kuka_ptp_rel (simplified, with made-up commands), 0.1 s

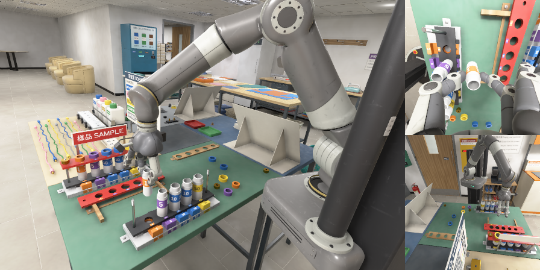R joints -70 30 -14 99 -8 58 17, 358 482 936, 4 1 -100, 94 35 4, 26, tips 0 -25 175, 30 107 171, 0 25 178, -30 95 176. Torso joints 725. Base. Camera -275 549 1347, 86 -35 -37, -35 -94 8

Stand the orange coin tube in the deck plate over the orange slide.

PTP_REL {A1 -2.06, A2 -0.59, A3 0.34, A4 1.38, A5 -0.36, A6 -0.83, A7 2.50}
GRIP(11.8)
